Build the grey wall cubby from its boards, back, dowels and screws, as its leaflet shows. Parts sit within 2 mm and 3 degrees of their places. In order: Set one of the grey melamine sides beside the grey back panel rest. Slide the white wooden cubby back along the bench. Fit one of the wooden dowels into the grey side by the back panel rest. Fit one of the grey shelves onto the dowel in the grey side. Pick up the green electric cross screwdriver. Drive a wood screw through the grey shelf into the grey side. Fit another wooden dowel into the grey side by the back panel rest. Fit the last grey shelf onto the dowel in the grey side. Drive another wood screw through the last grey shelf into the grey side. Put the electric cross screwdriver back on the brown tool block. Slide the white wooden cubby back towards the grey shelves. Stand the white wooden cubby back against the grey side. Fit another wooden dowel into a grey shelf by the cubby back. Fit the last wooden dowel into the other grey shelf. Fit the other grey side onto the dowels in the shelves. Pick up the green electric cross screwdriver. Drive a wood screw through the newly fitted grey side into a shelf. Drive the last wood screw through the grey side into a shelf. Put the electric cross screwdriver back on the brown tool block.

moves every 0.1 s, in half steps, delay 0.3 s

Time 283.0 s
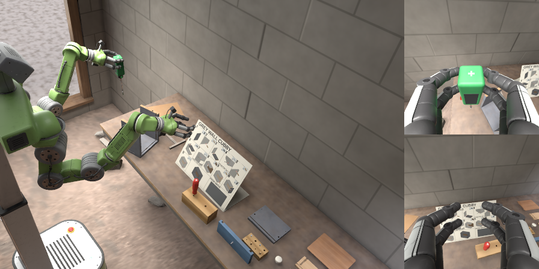C542 R503760550577542548553500415038t518473646i518527647m482527647r482473646e407792507 L406761673577542547552500415035t519524646i518473645m482474645r482525646e332796605

Li498550471m498551467r498451471 B496557500
Li498550471m498551467r498451471 B496553500
Li498550470m498551466r498451470 B496549500
Li498550470m498551466r498451470 B496546501
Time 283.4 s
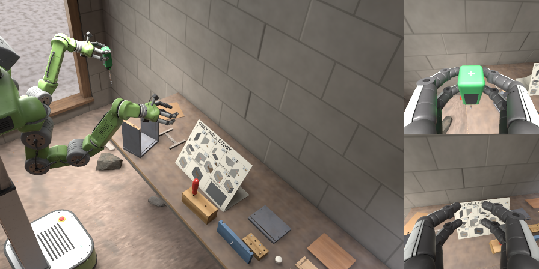C542 R484760570577542548553500415038t518473646i518527647m482527647r482473646e388792527 L386761693577542547552500415035t519524646i518473645m482474645r482525646e312796624

Li498550470m498551466r498451470 B497542501
Li498550471m498551467r498451471 B497536500
Li498550471m498551467r498451471 B498531500
Li498550470m498551466r498451470 B498527500
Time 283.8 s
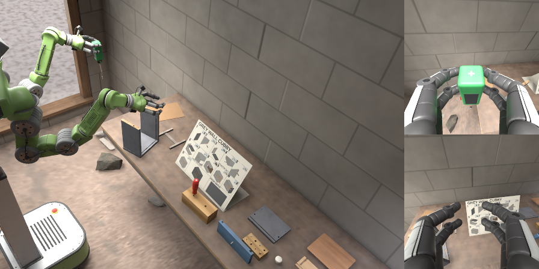C542 R468760584577542548553500415038t518473646i518527647m482527647r482473646e372792542 L371761707577542547552500415035t519524646i518473645m482474645r482525646e295796639

Li498550470m498551466r498451470 B498522500
Li498550471m498551467r498451471 B498517500
Li498550471m498551467r498451471 B499512500
Li498550471m498551467r498451471 B500506500
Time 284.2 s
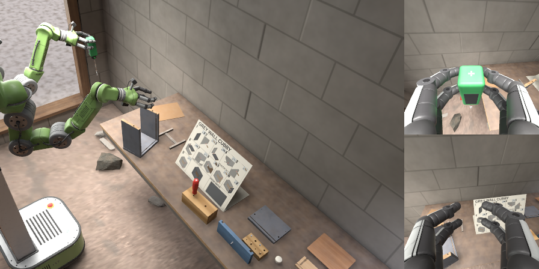C542 R459760594577542548553500415038t518473646i518527647m482527647r482473646e361792552 L361761717577542547552499415035t519524646i518473645m482474645r482525646e285796649

Li498550470m498551466r498451470
Li498550470m498551466r498451470
Li498550471m498551467r498451471
Li498550471m498551467r498451471
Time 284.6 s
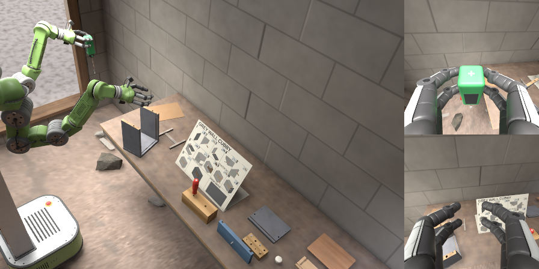C542 R455760597577542548553500415038t518473646i518527647m482527647r482473646e357792556 L357761720577542547552499415035t519524646i518473645m482474645r482525646e281796653

Li498550471m498551467r498451471
Li498550470m498551466r498451470
Li498550470m498551466r498451470
Li498550471m498551467r498451471
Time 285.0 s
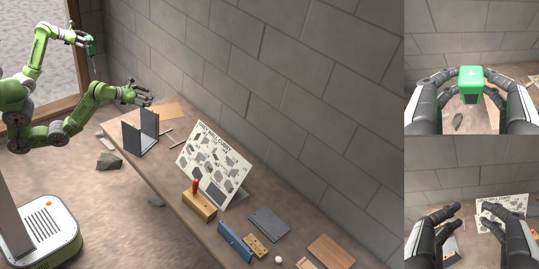C542 R456761596577542548553500415038t518473646i518527647m482527647r482473646e357792556 L359761719577542547552500415035t519524646i518473645m482474645r482525646e281796653

Li498550471m498551467r498451471
Li498550471m498551467r498451471
R493504499489498501500 L493518493511510499500i498550470m498551466r498451470
R486514504469494502500 L482554487528530498500i498550470m498551466r498451470
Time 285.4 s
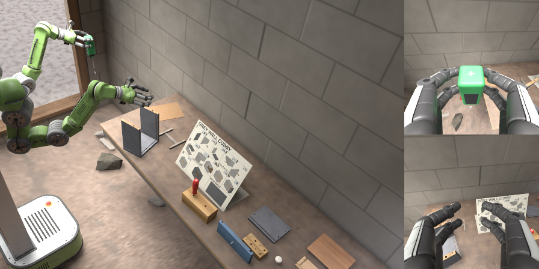C542 R456761596577542548553500415038t518473646i518527647m482527647r482473646e357792556 L358761719577542547552500415035t519524646i518473645m482474645r482525646e281796653

R479522511453492501500 L475576486541544496500i498550471m498551467r498451471
R475526516446490500500 L474578487546546496500i498550471m498551467r498451471
R470528519443488501500 L478572489549546498500i498550471m498551467r498451471
R464534522441488501500 L481564491552544501500i498550471m498551467r498451471
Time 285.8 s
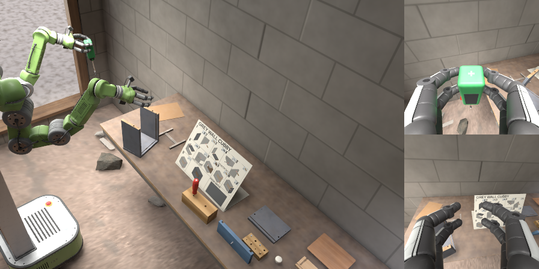C542 R455763597575550543555487418038t518473646i518527647m482527647r482473646e358791557 L357768717584536541540512409035t519524646i518473645m482474645r482525646e277802651

R461538526438486498500 L484554494552544501500i498550471m498551467r498451471
R452542533435484498500 L487546494552546501500i498550471m498551467r498451471
R444544539433482497500 L489538498554546502500i498550471m498551467r498451471
R436548545433482497500 L489532501557544502500i498550471m498551467r498451471
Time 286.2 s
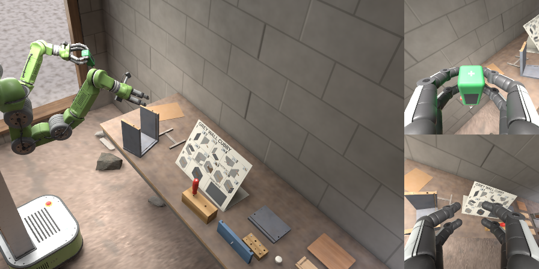C542 R448771601573564524562454436038t518473646i518527647m482527647r482473646e358789563 L353784715595524522509546412035t519524646i518473645m482474645r482525646e268816646

R431554551433482497500 L490526502557546502500i498550471m498551467r498451471
R428558554433484497500 L493524502558546501500i498550471m498551467r498451471
R427560555433486497500 L496526502559548499500i498550471m498551467r498451471
R428562554436486497500 L494530500561550498500i498550471m498551467r498451471
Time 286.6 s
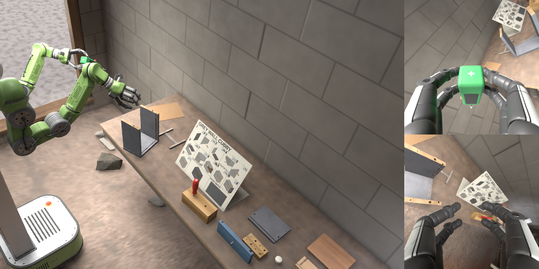C542 R436781610573568500566429476038t518473646i518527647m482527647r482473646e351793572 L351792714598521498482578440035t519524646i518473645m482474645r482525646e267819651

R432564552440488498500 L493534499565552496500i498550471m498551467r498451471
R435568549442490499500 L493542496568554496500i498550471m498551467r498451471
R442570545443492501500 L492554491569556494500i498550470m498551466r498451470
R449572540445492502500 L491566486572558491500i498550470m498551466r498451470
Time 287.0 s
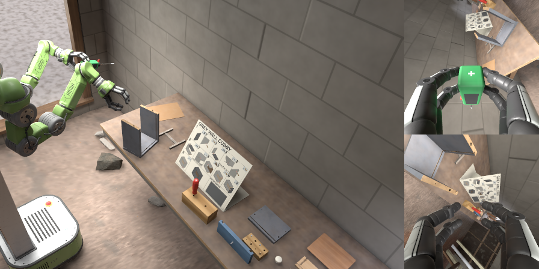C542 R420795621577560476564426520038t518473646i518527647m482527647r482473646e341799579 L349799714593527473470595489035t519524646i518473645m482474645r482525646e270816662

R460572534449492503500 L486576482573560493500i498550471m498551467r498451471
R468574527451494504500 L485584478572560494500i498550471m498551467r498451471
R478576518451494504500 L486590474568560496500i498550470m498551466r498451470
R488578511452492506500 L484596473565560499500i498550470m498551466r498451470
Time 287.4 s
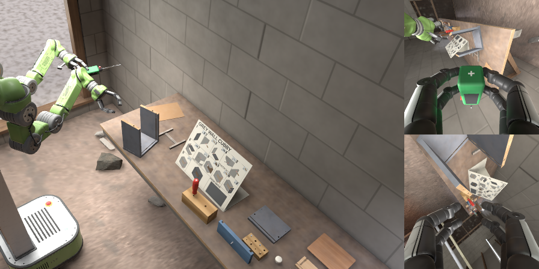C542 R408810631579545458562442554038t518473646i518527647m482527647r482473646e336803586 L347814712578542454484585549035t519524646i518473645m482474645r482525646e273812671

R497580503454490507500 L483598471562558502500i498550470m498551466r498451470
R507578495455490506500e504566511 L483598468558556504500i498550470m498551466r498451470e509510463
R515576489458490505500e502556504 L483596468554554505500i498550470m498551466r498451470e507514456
R522574482458488505500e504514501 L483594468550552507500i498550470m498551466r498451470e506534454
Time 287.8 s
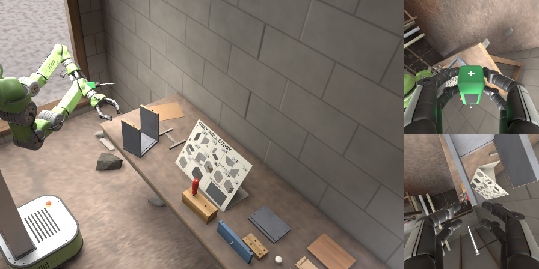C542 R404826635580530448560469574038t518473646i518527647m482527647r482473646e334806592 L343836707557566450517550585035t519524646i518473645m482474645r482525646e277814670

R520556483469490505500e504494501 L486568477537538506500i498550470m498551466r498451470e502534464
R509526490487494502500 L492530488517518502500i498550470m498551466r498451470
R501504496497498500500 Li498550470m498551466r498451470
Li498550470m498551466r498451470
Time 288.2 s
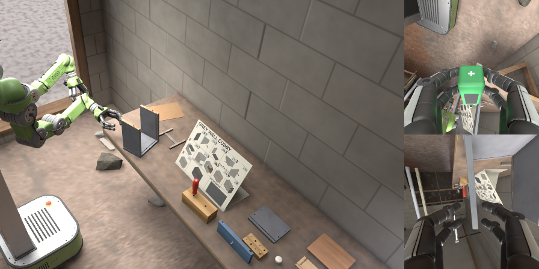C542 R407843633583515447554498584038t518473646i518527647m482527647r482473646e335814594 L338858701534585461550518584035t519524646i518473645m482474645r482525646e279819661

Li498550470m498551466r498451470
Li498550470m498551466r498451470
R501498496 Li498550470m498551466r498451470
R504498496 L501496496i498550470m498551466r498451470
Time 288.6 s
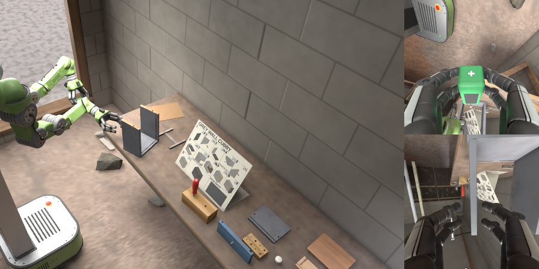C542 R408844633584513447553500585038t518473646i518527647m482527647r482473646e336814594 L338860701533587463554515583035t519524646i518473645m482474645r482525646e279821659

L503496497i498550470m498551466r498451470
L501496496i498550470m498551466r498451470
Li498550470m498551466r498451470
L500496497i498550470m498551466r498451470
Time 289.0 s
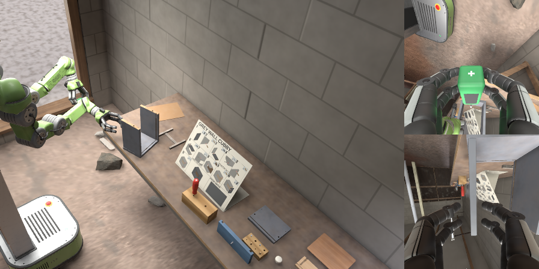C542 R409844633584514447553500585038t518473646i518527647m482527647r482473646e336814594 L338860701533587463554515583035t519524646i518473645m482474645r482525646e279822659

Li498550470m498551466r498451470
Li498550470m498551466r498451470
Li498550470m498551466r498451470
Li498550470m498551466r498451470
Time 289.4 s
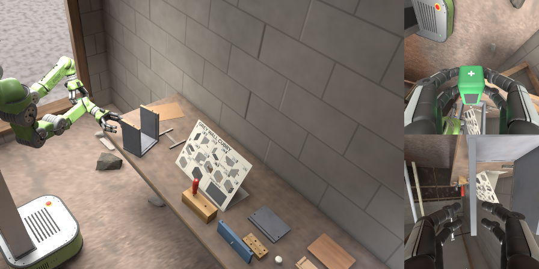C542 R409844633584514447553500585038t518473646i518527647m482527647r482473646e336814594 L338860701533587463554515583035t519524646i518473645m482474645r482525646e279822659

Li498550470m498551466r498451470
R501500496 Li498550470m498551466r498451470
R516502488 Li498550470m498551466r498451470
R533504478 Li498550470m498551466r498451470
R540504476 Li498550470m498551466r498451470
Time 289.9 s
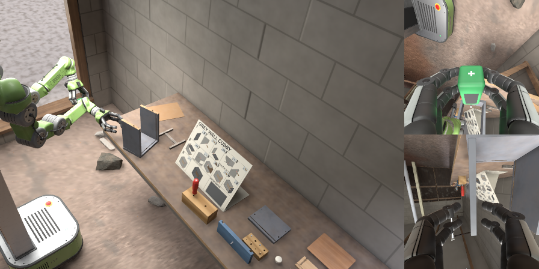C542 R409844633584514447553500585038t518473646i518527647m482527647r482473646e336814594 L339860701533587463554515583035t519524646i518473645m482474645r482525646e279821659

R537504477501498501500 Li498550470m498551466r498451470
R534504477 Li498550471m498551467r498451470
R530504478 Li498550471m498551467r498451470
R518500486 Li498550470m498551466r498451470
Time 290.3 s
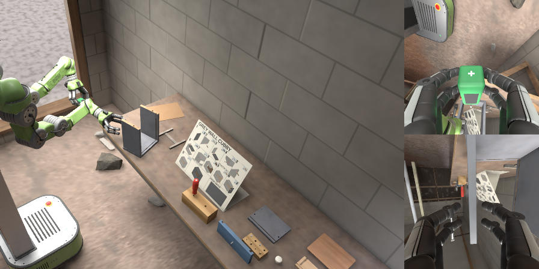C542 R415845630584514447553500585038t518473646i518527647m482527647r482473646e338814592 L339860701533587463554515583035t519524646i518473645m482474645r482525646e279821659

Li498550470m498551466r498451470
Li498550470m498551466r498451470
Li498550471m498551467r498451470
R498500496 Li498550471m498551467r498451470
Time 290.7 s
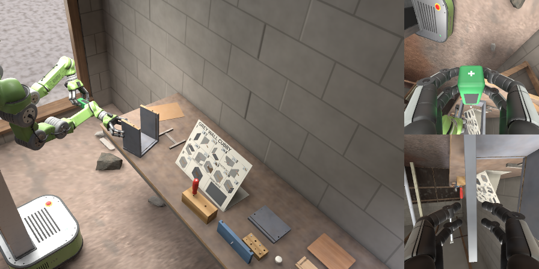C542 R421846626584515448553500585038t518473646i518527647m482527647r482473646e340815590 L339860701533587463554515583035t519524646i518473645m482474645r482525646e279821659

Li498550470m498551466r498451470
Rt500504501i500494500m500494500r500504501 Li498550470m498551466r498451470
R500498497 Li498550470m498551466r498451470
Rt500504500r500505500 Li498550471m498551467r498451470
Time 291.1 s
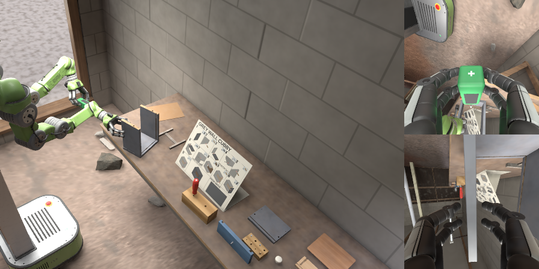C542 R421846626584515448553500585038t518473646i518527647m482527647r482473646e340815590 L339860701533587463554515583035t519524646i518473645m482474645r482525646e279821659

Rt500506500i500494500m500494500r500506500 Li498550471m498551467r498451470
Rt500506500i500494500m500494500r500506500 Li498550470m498551466r498451470
Rt500505500i500494500m500494500r500506500 Li498550470m498551466r498451470
Rt500506500i500494500m500494500r500506500 Li498550470m498551466r498451470
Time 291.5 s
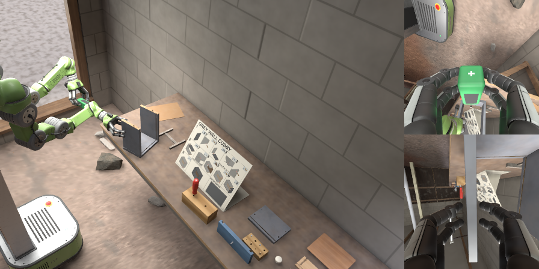C542 R421846626584515448553500585029t518477647i518522647m482522647r482476647e340815590 L339860701533587463554515583035t519524646i518473645m482474645r482525646e279821659

Rt500506500i500494500m500494500r500506500 Li498550471m498551467r498451470
Rt500505500i500494500m500494500r500506500 Li498550471m498551467r498451470
Rt500500499i500499499m500499499r500503499 Li498550471m498551467r498451470
Rt500514494i500480491m500480491r500519491 Li498550470m498551466r498451470
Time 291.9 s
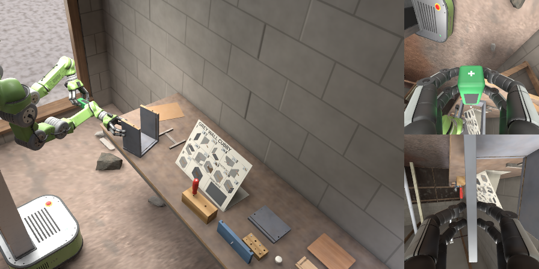C542 R421846626584515448553500585016t518483647i518515647m482515647r482483647e340815590 L339860701533587463554515583035t519524646i518473645m482474645r482525646e279821659

Rt500527485i500462476m500462476r500537477 Li498550470m498551466r498451470
Rt500537475i500451460m500451460r500548461 Li498550471m498551467r498451470
Li498550471m498551467r498451470
Rt500535476r500547463 Li498550471m498551467r498451470
Rt500534477i500452461 Li498550470m498551466r498451470
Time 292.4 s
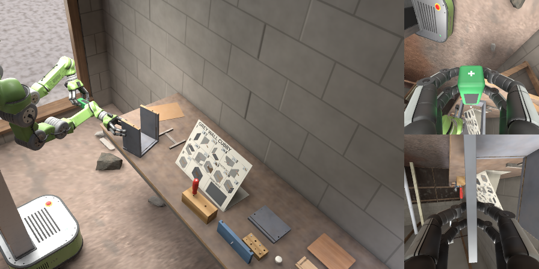C542 R421846626584515448553500585008t518488646i518512647m482512647r482487646e340815590 L339860701533587463554515583035t519524646i518473645m482474645r482525646e279821659

Li498550470m498551466r498451470
Li498550471m498551467r498451470
Li498550471m498551467r498451470
Li498550471m498551467r498451470
Li498550470m498551466r498451470
R499498499 Li498550470m498551466r498451470
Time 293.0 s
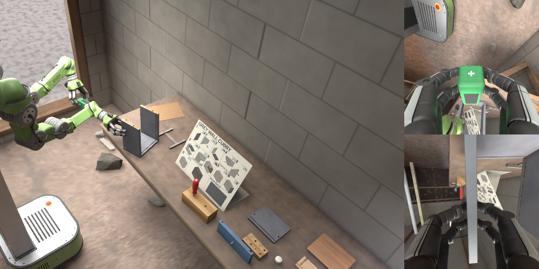C542 R421846626584515448553500585008t518488646i518512646m482512646r482488646e340815590 L339860701533587463554515583035t519524646i518473645m482474645r482525646e279821659

Li498550471m498551467r498451470
R497498497 Li498550471m498551467r498451470
Li498550471m498551467r498451470
Li498550470m498551466r498451470
Li498550470m498551466r498451470
Li498550471m498551467r498451470
Li498550471m498551467r498451470
Li498550471m498551467r498451470
Li498550471m498551467r498451470
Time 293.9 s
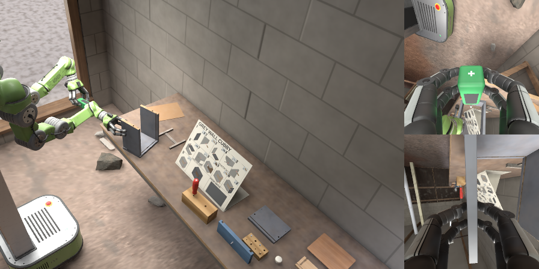C542 R421846626584515448553500585008t518488646i518512646m482512646r482488646e340815590 L339860701533587463554515583035t519524646i518473645m482474645r482525646e279821659

R499496499 Li498550471m498551467r498451470
R499492499 Li498550471m498551467r498451470
R497484497 Li498550471m498551467r498451470
R497476497 Li498550471m498551467r498451470
R498476496r500546465 Li498550471m498551467r498451470
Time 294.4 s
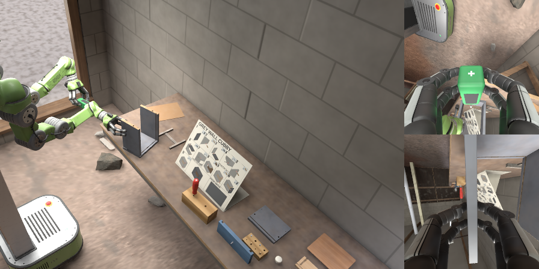C542 R421846626584515448553500585008t518488646i518512646m482512646r482488646e340815590 L339860701533587463554515583035t519524646i518473645m482474645r482525646e279822659

R500476497 Li498550471m498551467r498451470
R500476497 Li498550471m498551467r498451470
R497478497502500494500 Li498550471m498551467r498451470
Rr500544466 Li498550471m498551467r498451470
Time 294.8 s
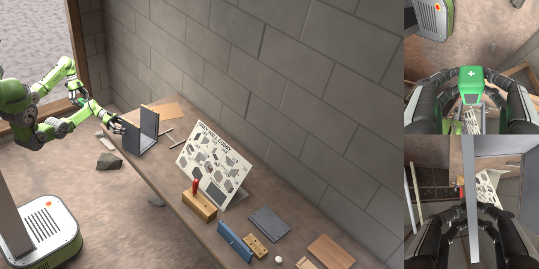C542 R421843626584515448552501585008t518488646i518511646m482513646r482489646e339815589 L339860701533587463554515583035t519524646i518473645m482474645r482525646e279822659

Li498550471m498551467r498451470
R500496497504502496500 Li498550471m498551467r498451470
Li498550471m498551467r498451470
R497494497502500494500 Li498550471m498551467r498451470
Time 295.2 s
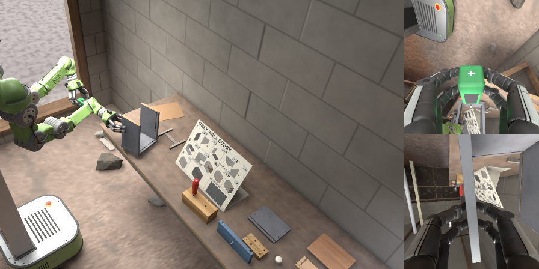C542 R421840626584515448552501585008t518487646i518511646m482513647r482489645e339814588 L339860701533587463554515583035t519524646i518473645m482474645r482525646e279821659

R497494497 Li498550471m498551467r498451470
Li498550471m498551467r498451470
R498496496504500496500 Li498550471m498551467r498451470
Li498550471m498551467r498451470
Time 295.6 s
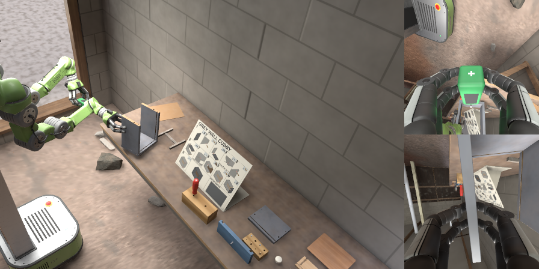C542 R421840626584514447553501585008t518487646i518511646m482513647r482489645e339814589 L339860701533587463554515583035t519524646i518473645m482474645r482525646e279822659

Li498550471m498551467r498451470
Li498550471m498551467r498451470
Li498550471m498551467r498451470
Li498550471m498551467r498451470
Li498550471m498551467r498451470
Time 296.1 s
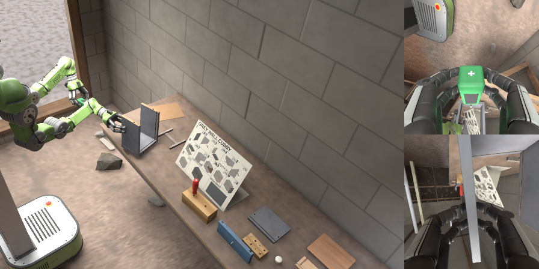C542 R421840626584514448553500585008t518487646i518511646m482513647r482489645e339814589 L339860701533587463554515583035t519524646i518473645m482474645r482525646e279822659

R501494496504500498500 Li498550471m498551467r498451470
R512494489509500505500 Li498550471m498551467r498451470
R524494479514500515500 Li498550471m498551467r498451470
R532494473518500522500 Li498550471m498551467r498451470
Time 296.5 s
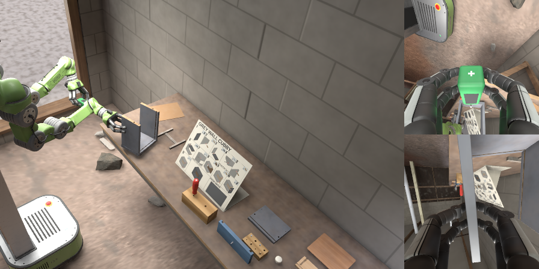C542 R421840626584514448553500585008t518487646i518511646m482513647r482489646e339814589 L339860701533587463554515583035t519524646i518473645m482474645r482525646e279822659

R536492471520500523500i500454462m500450459r500543467 Li498550471m498551467r498451470
R538488472520500526500 Li498550471m498551467r498451470
R539486474520500529500 Li498550471m498551467r498451470
R539484474522500530500 Li498550471m498551467r498451470
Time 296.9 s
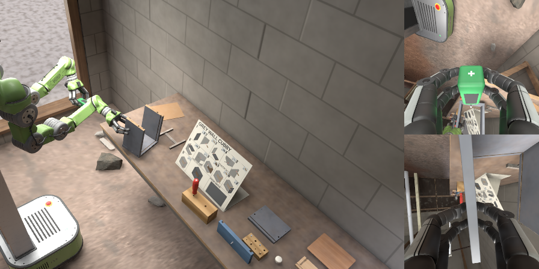C542 R427840622581531450553500585008t518488646i518511646m482513647r482489646e341813585 L339860701533587463554515583035t519524646i518473645m482474645r482525646e279822659

R538482475523498531500 Li498550471m498551467r498451470
R527486481522498533500 Li498550471m498551467r498451470
R513492488522498533500i500453461r500545466 Li498550471m498551467r498451470
R507496493522498536500 Li498550471m498551467r498451470
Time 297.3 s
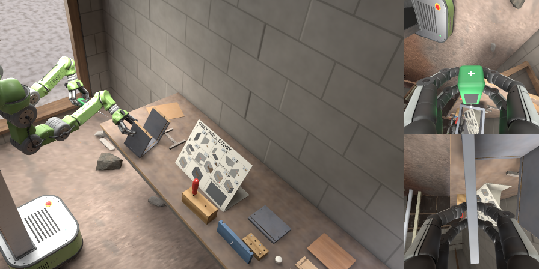C542 R436838617571555456553498585008t518488645i518511646m482512646r482488646e345809581 L339860701533587463554515583035t519524646i518473645m482474645r482525646e279821659

R501498496523498537500 Li498550471m498551467r498451470
R496504499522498538500t500534478m500453461r500547465 Li498550471m498551467r498451470
R494512500521498537500 L500496494i498550471m498551467r498451470
R494518500522498536500 L507496477i498550471m498551467r498451470
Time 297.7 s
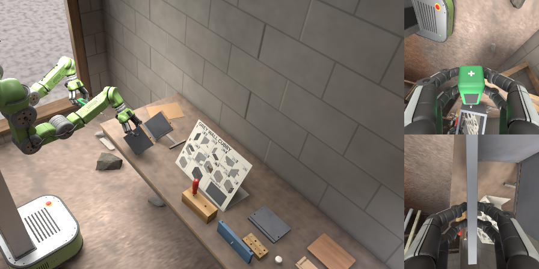C542 R439838615555577468553498585008t518488645i518512646m482511646r482487646e351804580 L339860700533587463554515583035t519524646i518473645m482474645r482525646e279822659

R492522501522498536500 L517498456i498550471m498551467r498451470
R492522501522498536500 L523500441i498550471m498551467r498451470
R496526499520498534500 L526498435i498550471m498551467r498451470
R501532496519498533500 L527500433i498550471m498551467r498451470
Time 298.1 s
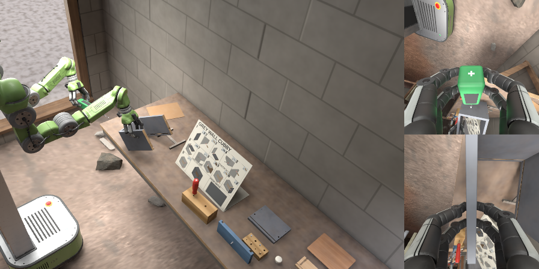C542 R437842616532593483553498585008t518488646i518512646m482511646r482487646e358798578 L340860697533587463554515583035t519524646i518473645m482474645r482525646e279822657

R507534493519498533500 L528500432499498499500i498550471m498551467r498451470
R511534491519498530500e559488499 L527500433i498550471m498551467r498451470
R512532489517500526500e557502499 L524500436i498550471m498551467r498451470e499508486
R505526491511500518500 L523498441500500497500i498550471m498551467r498451470
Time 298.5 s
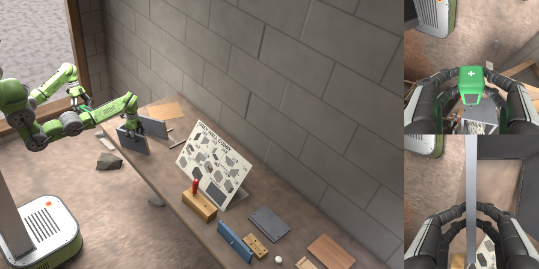C542 R436850616507600498553498585008t518488646i518511646m482511646r482487646e365794577 L346860683533587464553515583035t519524646i518473645m482474645r482525646e278825649

R501516496506500508500e524510503 L520498448i498550471m498551467r498451470e498502487
R496506499 L508498470i498550471m498551467r498451470
Li498550471m498551467r498451470
Li498550471m498551467r498451470
